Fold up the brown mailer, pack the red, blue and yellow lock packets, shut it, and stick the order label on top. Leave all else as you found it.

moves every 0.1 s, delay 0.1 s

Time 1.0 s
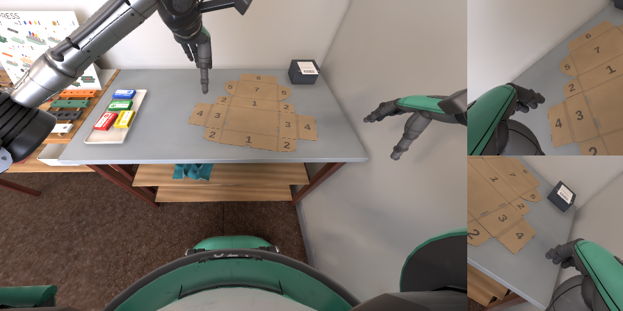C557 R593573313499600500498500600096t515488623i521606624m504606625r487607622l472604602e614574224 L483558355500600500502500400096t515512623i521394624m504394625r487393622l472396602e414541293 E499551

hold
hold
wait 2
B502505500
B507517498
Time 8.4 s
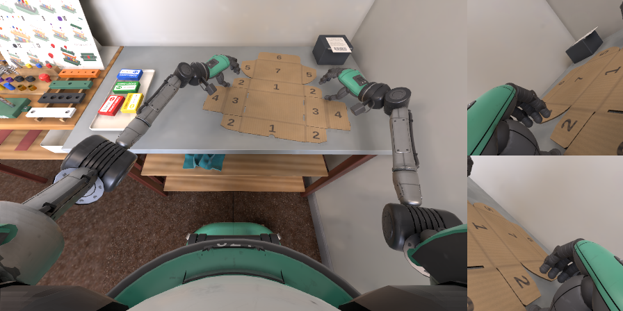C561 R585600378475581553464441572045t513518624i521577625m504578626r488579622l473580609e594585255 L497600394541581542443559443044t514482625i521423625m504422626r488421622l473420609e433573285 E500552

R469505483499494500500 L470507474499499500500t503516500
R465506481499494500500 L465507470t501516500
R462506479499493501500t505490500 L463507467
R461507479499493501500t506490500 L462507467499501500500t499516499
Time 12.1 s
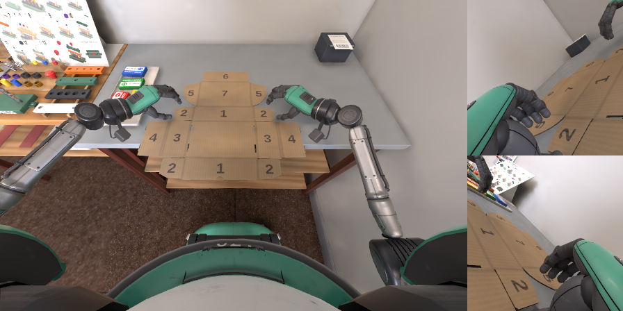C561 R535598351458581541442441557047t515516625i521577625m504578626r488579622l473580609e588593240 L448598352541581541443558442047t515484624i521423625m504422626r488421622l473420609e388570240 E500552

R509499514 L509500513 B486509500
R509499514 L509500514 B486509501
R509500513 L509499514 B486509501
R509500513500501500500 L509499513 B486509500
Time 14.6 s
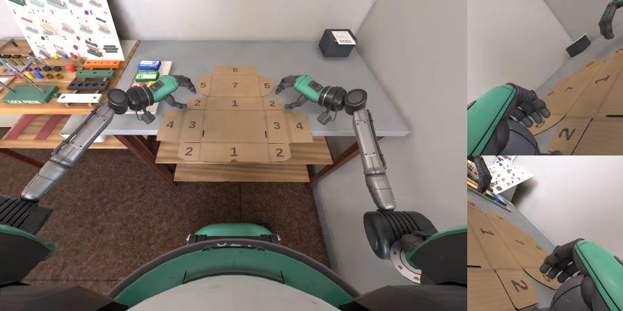C561 R545600367458581541442441557047t515516625i521577625m504578626r488579622l473580609e587591254 L457601368541581542443559442047t515484624i521423625m504422626r488421622l473420609e398576256 E500552

Re493481497 Le512488497
Re493481498 Le512488498
Re493481498 L501500500e512488498
R501501500e495483499 Le510489499
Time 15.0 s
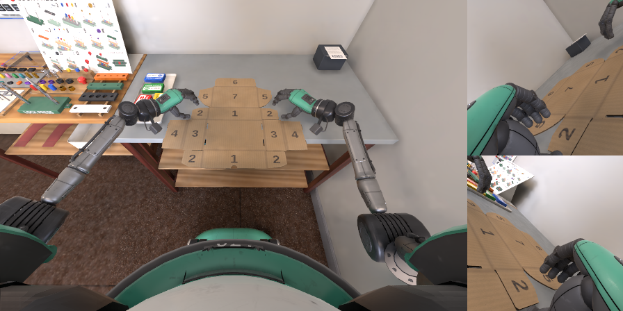C558 R545609371458581541442441557047t515516625i521577625m504578626r488579622l473580609e584593257 L457610371541581542443559442047t515484624i521423625m504422626r488421622l473420609e402581258 E500552

R501499500e496486499 Le508491499
Re497491499 L500500499
hold
hold
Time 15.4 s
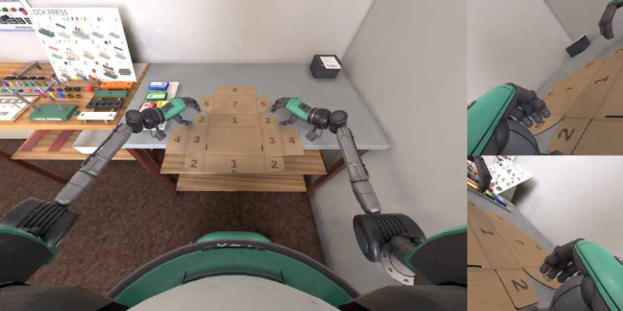C557 R545615373458581541442442557047t515516625i521577625m504578626r488579622l473580609e582592258 L457615373541581542443558442047t515484624i521423625m504422626r488421622l473420609e406582260 E500552

L500500500
hold
hold
R499487499t500497500i500503501m500502500r500502500l500503500 L501487498
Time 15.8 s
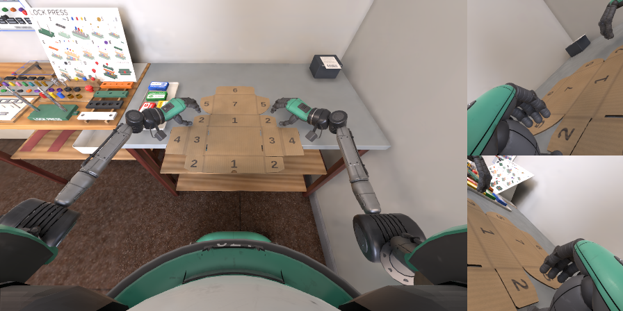C557 R545615373458581541442442557047t515516625i521577625m504578626r488579622l473580609e582592258 L457615373541581542443558442047t515484624i521423625m504422626r488421622l473420609e406582260 E500552

R495476497500499499500t500492500i500509501m500508500r500508500l500508500 L502476495
R485476492497493494500t500487499i500514500m500513499r500513500l500513499 L507476482499496501500
R474484486494486488500t500483500i500517500m500517500r500517500l500514497 L512486467498492501500
R469492483492483485500t500482499i500514500m500518500r500517500l500513495 L517495458498491501500
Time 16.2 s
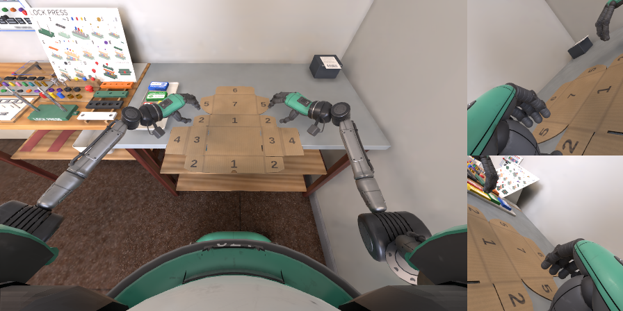C557 R539607370462586534432449553072t515504625i521591626m504590625r488591622l472593608e586590261 L460608366537582543446557438047t515484624i521423625m504422626r488421622l473420609e397578255 E500552

R468499482492483484500t500484498i500514498m500516500r500515500l499511495 L519499457499492500500e491505465
R466502481492483484500i500509498 L521501456498491500500e513527455
R461503478491480482500l500504498 L522503451498489501500e532540443
R457503476490478481500 L522503446498487502500
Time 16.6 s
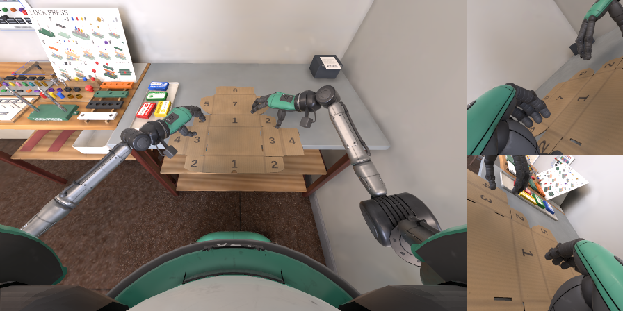C557 R528608362475595518414470540096t515489623i521605624m504606625r487606622l472603603e586586266 L467608350533583545453556432047t515484624i521423625m504422626r488421622l473420609e396581243 E500552

R456504475490477480500 L522504442498486502500
R461507478491479481500r500501500 L522504443497487502500
R472512484493485487500 L522505445497487502500
R483517490496492493500 L521509451497489502500
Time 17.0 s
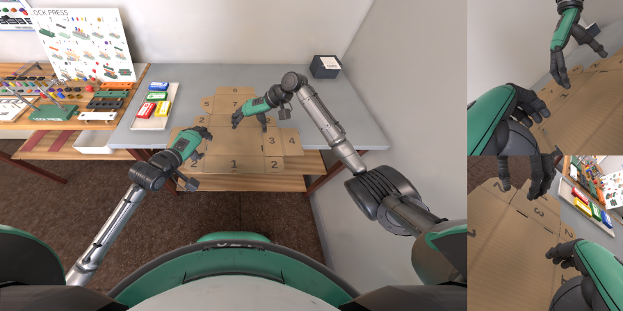C557 R512611352500600502401500513096t515488623i521606624m504606625r487607622l472604602e579580279 L477609327523585548465553423047t515484624i521423625m504422626r488421622l473420609e416594215 E500552

R492520495 L516518463
R497519498 L511525477
R499516500500500500500 L505528489499502501500
R499512500 L501525495499503500500
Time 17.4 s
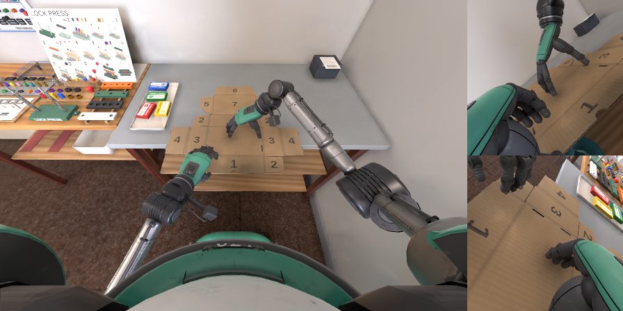C557 R509619350504600500400504509096t515488623i521606624m504606625r487607622l472604602e575581280 L482618314518586547469551419047t515484624i521423625m504422626r488421622l473420609e431591195 E500552

R500511500 L500515498
R501514499 L500505500500501500500
Rm499502501
Rm499503501
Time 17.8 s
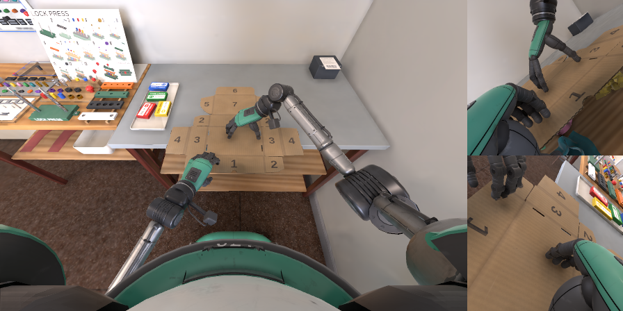C557 R509620350501600501400501509096t515488623i521606624m505605624r487607622l472604602e575582280 L482622313519586547468551420047t515484624i521423625m504422626r488421622l473420609e429591196 E500552

R501512500m499503502
hold
hold
Rm498504502
Rm498504502
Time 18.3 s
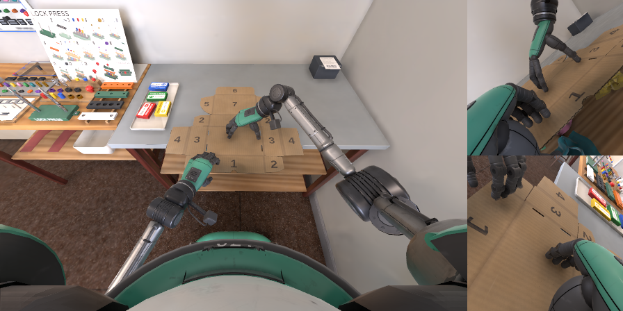C557 R509620350500600502400500508096t515488623i521606624m505605624r487607622l472604602e575582280 L482622313519586547468551420047t515484624i521423625m504422626r488421622l473420609e429591196 E500552

Rm498505502 L499501503
Rm497505502
hold
Rm497506502 L500500502
hold
Rm497507501
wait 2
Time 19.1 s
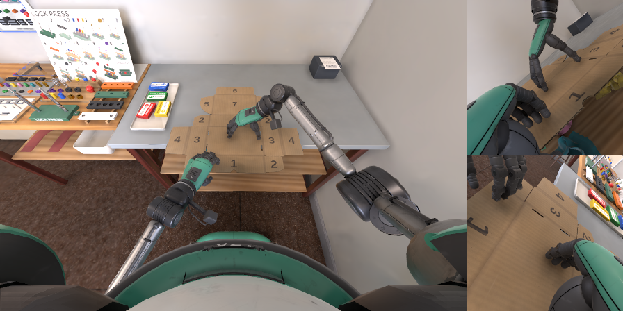C557 R509620351500600502400499508096t515488623i521606624m505605626r487607622l472604602e575582280 L482622314519586547468551420047t515484624i521423625m504422626r488421622l473420609e429591196 E500552

Rm496508500
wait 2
Rm496509499
hold
L499501503
Rm496509499 L499502509
L499503518
R499513500 L500501522499500500500
L500497522498499500500
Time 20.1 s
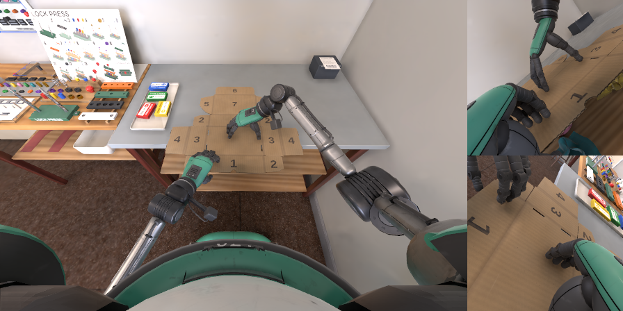C557 R509620350500600502400500508096t515488623i521606624m503610625r487607622l472604602e575582280 L482623318519586547468551420047t515484624i521423625m504422626r488421622l473420609e429594202 E500552

L500489515497498501500
Rm498502500 L499480510496496502500
Rm500500501 L499475509495494502500e511507513
Rm501498502 L500474512494493502500t501495500e507509522
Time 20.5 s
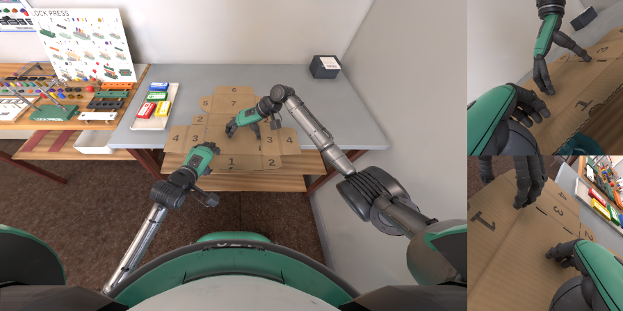C557 R509620350500600502400500509096t515488623i521606624m501613624r487607622l472604602e575582279 L482619322516588544469547417051t514488624i521423625m504422626r488421622l473420609e432596205 E500552

Rm501496502 L500476517494493502500t501493500e504510531
Rm502495503 L499478520494492501500e504510537
Rm502494503 L499483523494492501500t501492500e503508540
Rm503493503 L500487526495493501500t501491500e502506542
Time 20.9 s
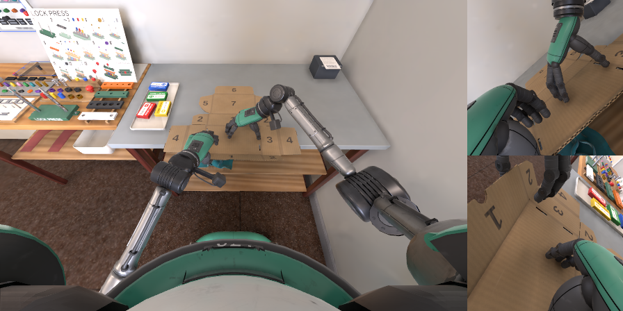C557 R509620350500600502400500509096t515488623i521606624m501613624r487607622l472604602e575582279 L482610328510592538477539411050t514488624i521423625m504422626r488421622l473420609e434600216 E500552

Rm503492503 L499491528495493501500e501503542
Rm503491503 L499496528496493501500t501489500e499501541
Rm504489503 L499501529496493501500e498499538
Rm504488503 L499505528496494501500t501490499e497497535
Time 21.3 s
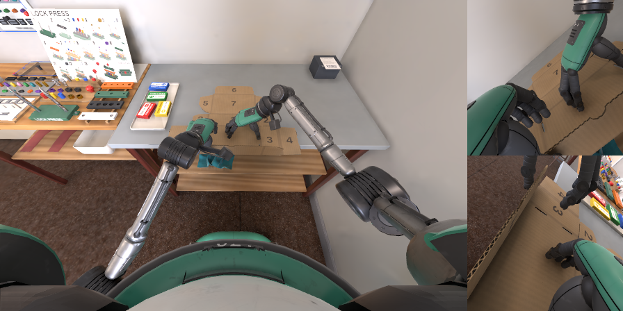C557 R509620351500600502400500509096t515488623i521606624m502612624r487607622l472604602e575582279 L481606337505595532486533407049t515487625i521423625m504422626r488421622l473420609e434601232 E500552

Rm504488504 L500509527496495500500t501491499e495495532
Rm504487504 L500511524497496500500e497495525
Rm504486504 L500509516498498500500
Rm504485504 L499504508
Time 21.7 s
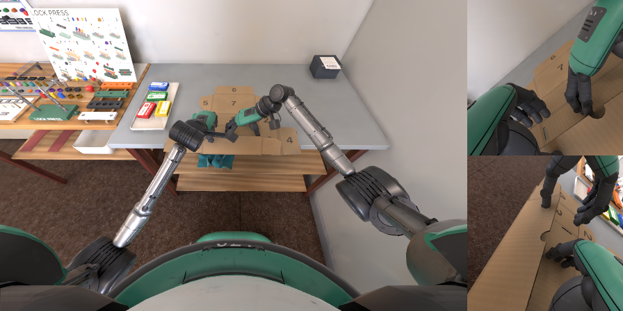C557 R508620351500600502400500510096t515488623i521606624m503611624r487607622l472604602e575582279 L481609347502596527492527404046t515484625i521423625m504422626r488421622l473420609e433600245 E500552

Rm504484503 L499497498502501500500
L499490490504502500500t501492499
Rm504483503 L500486485505503500500
Rm504482503 L499484483505504499500t500496499
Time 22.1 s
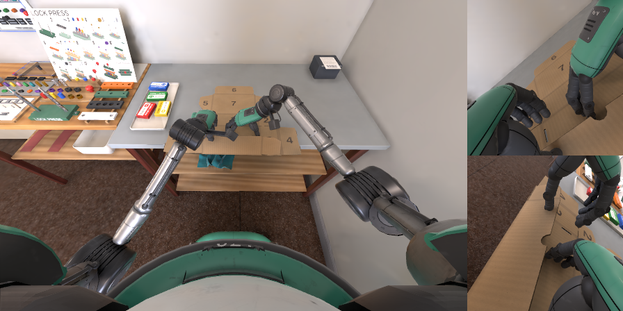C557 R508620351500600502400499510096t515488623i521606624m503610624r487607622l472604602e575582279 L481608346503596528492528404043t516481624i521423625m504422626r488421622l473420609e432599245 E500552

L496483484506508499500t500498499
Rm504481503 L490481485506512499500t500500499
L487481488506515499500t499501500
Rm504480503 L486483490505516498500t499503500
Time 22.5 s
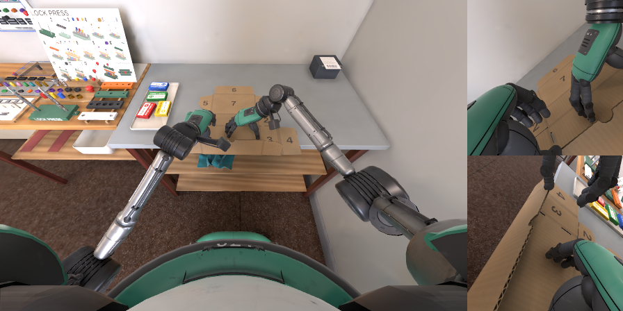C557 R508620351500600502400499510096t515488623i521606624m504610624r487607622l472604602e575582279 L479601340507593535482536409041t516478623i521423625m504422626r488421622l473420609e424598239 E500552

Rm504480503 L491489494503511499500t499505501
Rm504479503
L500500500500501500500t500503501
Rm504478503
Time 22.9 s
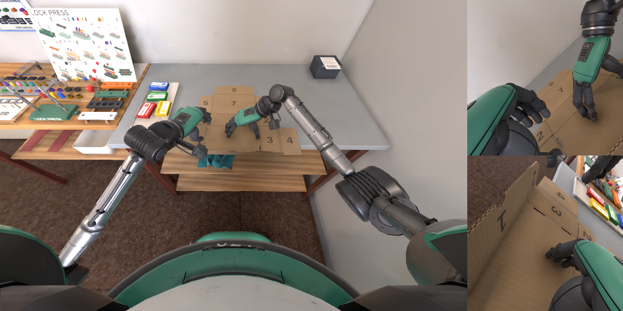C557 R508620351500600502400499510096t515488623i521606624m504609624r487607622l472604602e575582279 L476595337514591538469541414045t515483624i521423625m504422626r488421622l473420609e413594236 E500552

Rm503479503
Rm502481503 L500500501
hold
Rm501486503 L501500501
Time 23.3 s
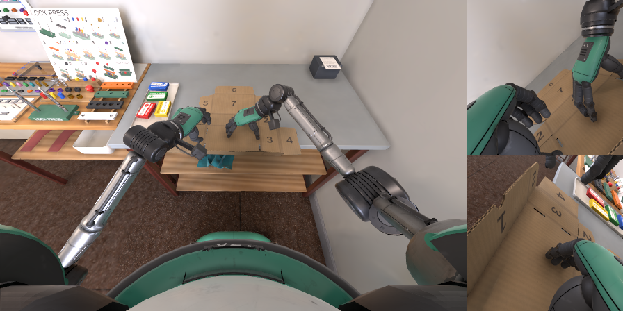C557 R508620351500600502400499509096t515488623i521606624m506602625r487607622l472604602e575582279 L476596337514591538468541414046t515484625i521423625m504422626r488421622l473420609e413594236 E500552

Rm501488503
Rm501489503
Rm500490503
Rm500491502
Rm500492502
Rm500493502
Rm500494502
Rm500495502
Rm500496502
Rm500496502
Rm500497502
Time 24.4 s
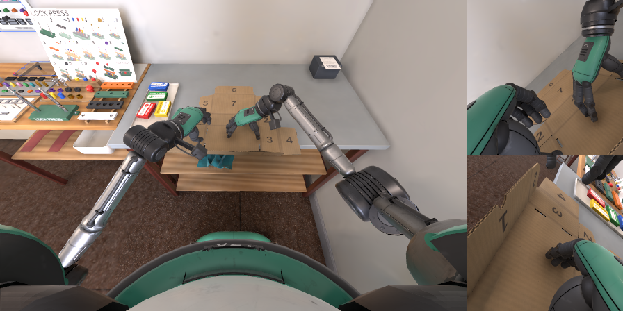C557 R508620351500600502400499509096t515488623i521606624m505603626r487607622l472604602e575582280 L476595337514591539469541414046t515484625i521423625m504422626r488421622l473420609e413594236 E500552

Rm500497502
Rm500498502
R501511498497501494500m499499502 L497502504501502499500
R498507498497504494500 L489505512502505499500
R494502498497507493500m499500502 L478508521503509498500
R492499498498509494500 L468511530505514497500
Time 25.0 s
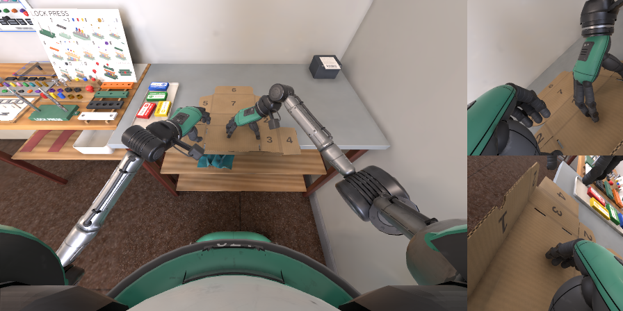C557 R508619350501600501401501512096t515488623i521606624m504602626r487607622l472604602e574582280 L473596339516590540465543417046t515484625i521423625m504422626r488421622l473420609e407591237 E500552

R492498497498510495500m499504500 L465511533506517496500e450457517
R493499496499512497500m499506499 L468509530505514496500e455454522
R495500495499514498500m500506499 L474508525504512497500
R497501494500515499500m500503498 L478508522504510497500
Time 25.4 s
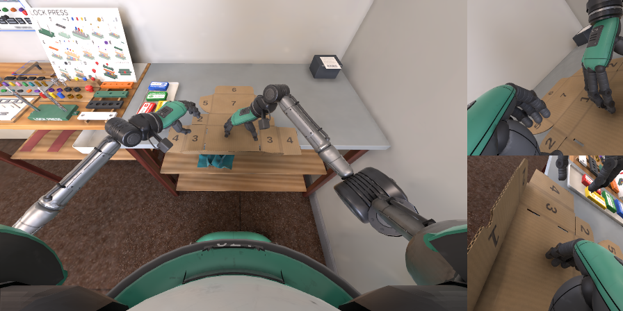C557 R505618348505600499403506525096t515488623i521606624m504604627r487607622l472604602e575583278 L462600350528587541452549428046t515484625i521423625m504422626r488421622l473420609e393578242 E500552

R496501492500517500500 L479508525504510497500e497488518
R494501490500521500500m500501499 L482511531504511496500
R493502490502523501500 L487513535504513496500
R496505492509515505500 L491515538504514496500
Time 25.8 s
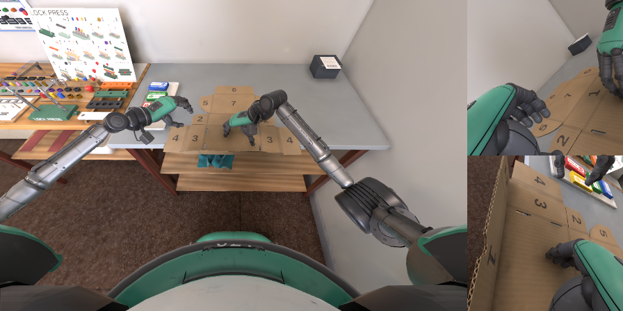C557 R503618345505600497413506548096t515488623i521606624m504607625r487607622l472604602e575587273 L453603361537584541444555438046t515484625i521423625m504422626r488421622l473420609e391572250 E500552

R500506494517505508500 L495516540504514496500
R503505494521500507500m500499500 L498517537504512496500
R502502495519499505500 L501516529503510497500
R501503497511499502500 L505516517502505499500
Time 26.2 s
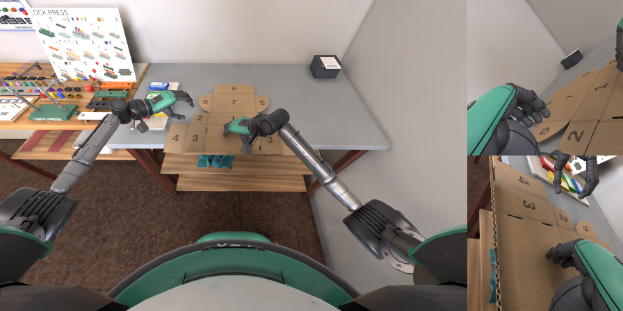C557 R502620343496599516420487559096t515487623i521606624m504607625r487607622l472604602e580592261 L451610377550579537437562452046t515484625i521423625m504422626r488421622l473420609e408579267 E500552

R500502499504499501500 L510514508
L514511502
L517504501
Rt501501500 L518501501500500500500
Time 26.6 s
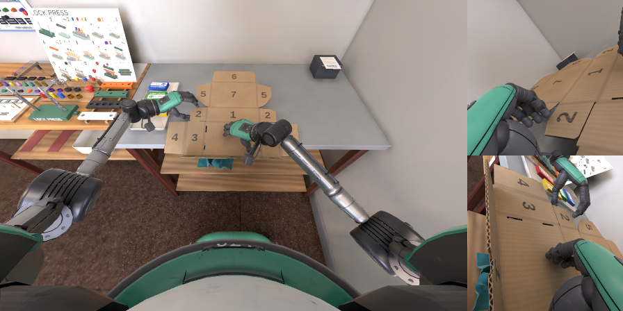C557 R502620342493596526420479557096t515487622i521606624m504606625r487607622l472604602e582593257 L456615381552577536436563456046t515484625i521423625m504422626r488421622l473420609e416579275 E500552

L516501501
L510501500
Rt501502500
Rt501503500
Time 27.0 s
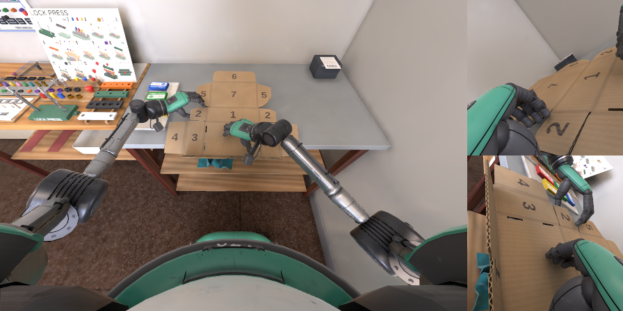C557 R502620342493596526420479557096t515487622i521606624m504606625r487607622l472604602e582593257 L461615382552577536436563457047t515484625i521423625m504422626r488422622l473420609e417579275 E500552

Rt501504501
Rt501506502
Rt501505502
L500500500
Rt501504501m501500500
hold
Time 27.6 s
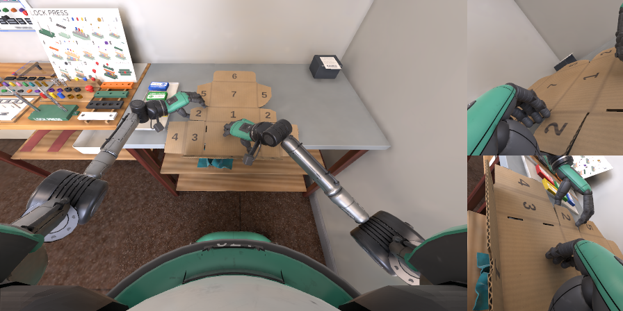C557 R502619342493596526420479557096t515489623i521606624m504606625r487607622l472604602e582593257 L461615382552577536436563457047t515484625i521423625m504422626r488422622l473420609e417580275 E500552

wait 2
R500505503491500497500 L507491499498502504500t501500499
R499507506482501493500 L515482498495505507500
R499508506478501492500m500499501 L522479500494507510500e493483513
R499509505480501493500 L526484501494508511500t501499500e499481518
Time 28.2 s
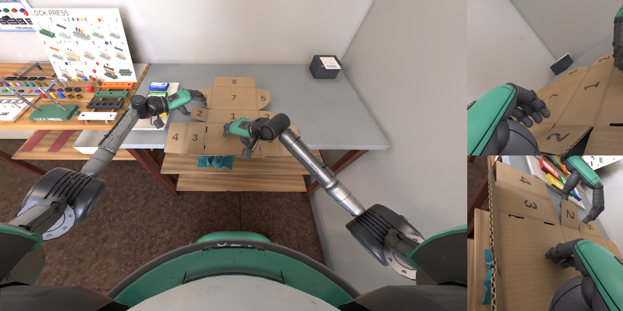C557 R502620343498599515420489559096t515489623i521606624m505607625r487607622l472604602e579592263 L464612381550581532432559457047t515485624i521423625m504422626r488422622l473420609e416578277 E500552

R500509503487500495500 L530490501494509511500
Rt500498500 L532495500495510512500
R502513498495500497500t499496500m498501502 L532502500496510513500t501497500
L530507500497510513500
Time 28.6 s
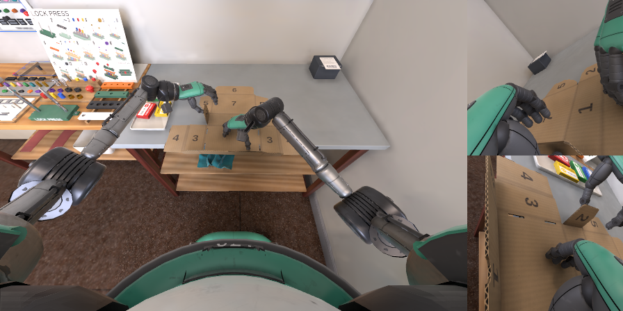C557 R502619345503600500420502560096t516491623i521606624m505606624r487607622l472604602e575589270 L477608381537591518417542464048t515485624i521423625m504422626r488422622l473420609e420569287 E500552

L528514500499509512500t501497501
L525518500501507512500
Rm499501503 L521521499502506510500
L516520500502505508500
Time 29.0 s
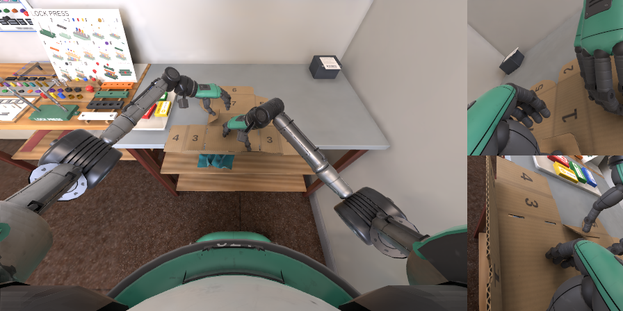C557 R501619344502600500420502560096t515488623i521606624m504606624r487607622l472604602e575589270 L486612380525596513408527472047t515484625i521423625m504422626r488422622l473420609e427566291 E500552

Rm499502503 L509514500501504504500
L502504501500502502500
L493494500501505506500
Rm498502501 L486485500504510511500
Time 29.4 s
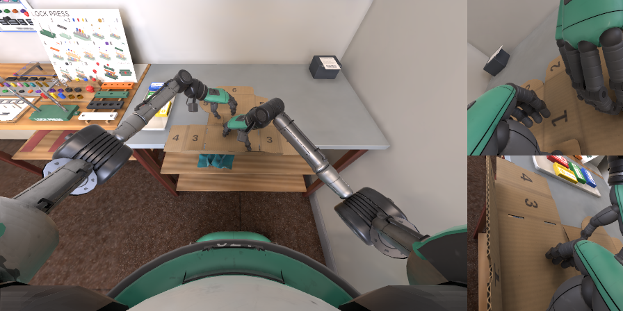C557 R501619345502600500420501560096t515488623i521606624m504606626r487607622l472604602e575589270 L491617379518597514405520478046t515483625i521423625m504422626r488422622l473420609e432566293 E500552

L480483499505512514500t500500499
Rm498503501 L477487498504511514500
L475492497504509513500t499501499
Rm498503501 L475495498504508513500e483490499
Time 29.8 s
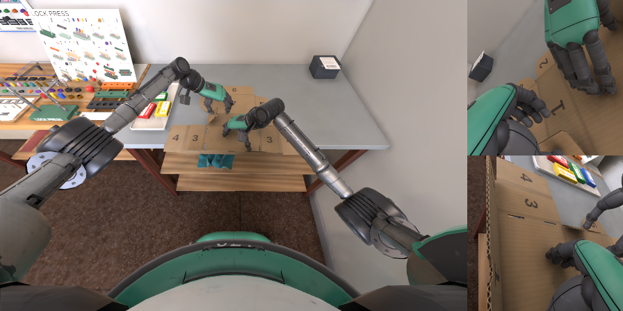C557 R501619344502600500420501560096t515488623i521606624m504606626r487607622l472604602e575589270 L483611378502598518400503493045t516482624i521423625m504422626r488422622l473420609e428561295 E500552

L475498498504507512500t500501500
Rm498503500 L478497499503506510500
L486499499502504506500
hold
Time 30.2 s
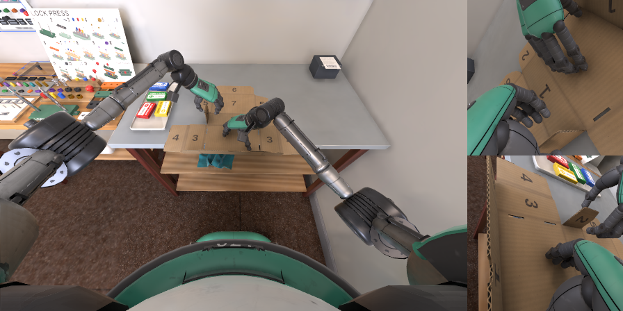C557 R502619344502600500420501560096t515488623i521606624m504606625r487607622l472604602e575589270 L472608376487596525401485504046t515484624i521423625m504422626r488422622l473420609e421558294 E500552

Rm499503501
hold
hold
Rm498504501
L500502503
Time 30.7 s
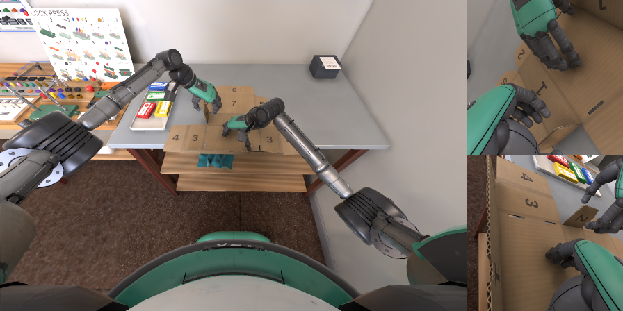C557 R502619344502600500420502560096t515488623i521606624m504606625r487607622l472604602e575589270 L471608376486596526401485504046t515484624i521423625m504422626r488422622l473420609e420558294 E500552

L500502504
hold
hold
Rm498504502 L499502502
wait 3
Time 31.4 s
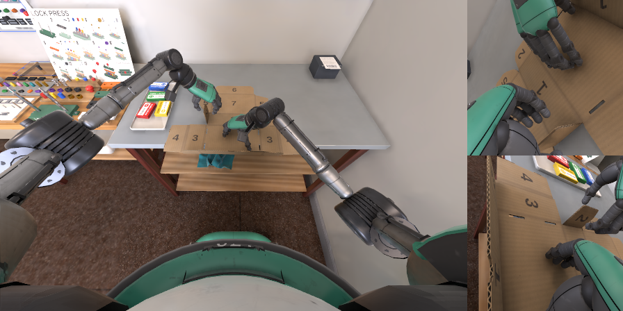C557 R501619344502600500420501560096t515488623i521606624m504606626r487607622l472604602e575589270 L472609377486596526401485504046t515484624i521423625m504422626r488422622l473420609e421558294 E500552

hold
hold
Rm499505500
hold
hold
R501513500
hold
hold
hold
hold
Rm498505500
hold
hold
hold
hold
Rm498504501
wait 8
Rm498505502
hold
hold
hold
hold
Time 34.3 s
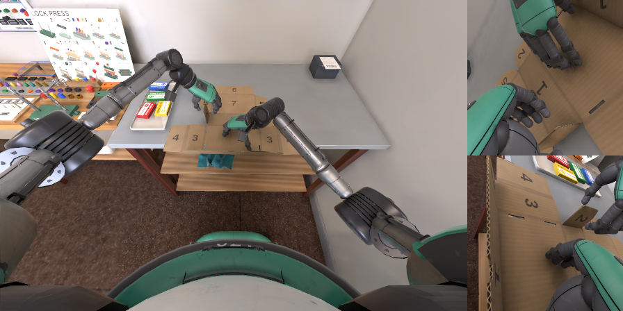C557 R502619344502600500420501560096t515488623i521606624m504606626r487607622l472604602e575589270 L471609377486596526401485504046t515484624i521423625m504422626r488422622l473420609e421558294 E500552

Rm498506500
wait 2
Rm498506499 Lt500499500i500502500m500496499r500496500l500497500
Lt502484501i501507502m500489500r500487500l502501501
Lt502479499i501514497m500489500
Lt502479498i501514497m500491500l502501501
Lt503477495i500514496l500498500
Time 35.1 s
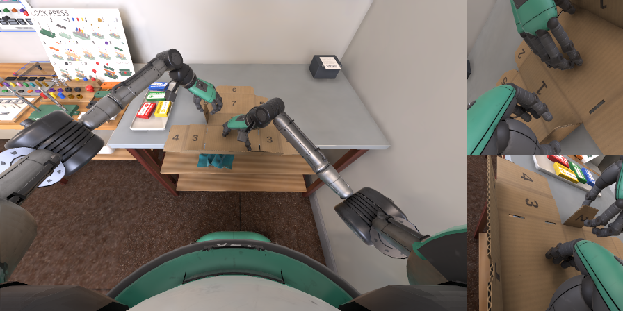C557 R502619344502600500420502560096t515488623i521606624m504606625r487607622l472604602e575589270 L471609377486596526401485504031t517468624i522433624m504412626r488410622l474420610e421558294 E500552

Lt503482496i499513495l500497500
Li499513495l499496500
Lt502487495i499513494
Lt502481492l499497500
Lt501479490i499513494l499496499
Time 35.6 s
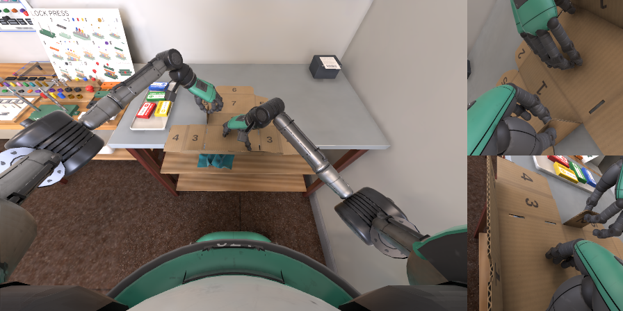C557 R502619344502600500420502560096t515488623i521606624m504607625r487607622l472604602e575589270 L471609377486596526401485504014t519455622i522442622m504409625r488409622l474415610e421558294 E500552

Lt501477489l499495499
Lt500478489l499495499
hold
L499501501
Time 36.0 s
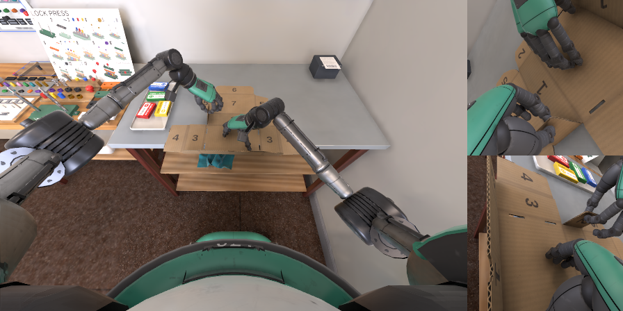C557 R502619344502600500420502560096t515488623i521606624m504607625r487607622l472604602e575589270 L471609377486596526401485504012t519451622i523439622m504409625r488409622l473409609e421558294 E500552

L499500494
L499498487
L499500482
Rm497506501 L499503481
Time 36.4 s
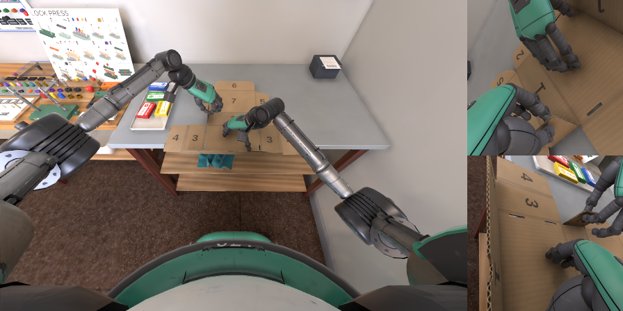C557 R501619344502600500420502560096t515488623i521606624m504606625r487607622l472604602e575589270 L471608374486596526401485504012t518451622i523438623m504409625r488409622l473409609e418558292 E500552

L499506480
L500509479
L500512480
L499514481
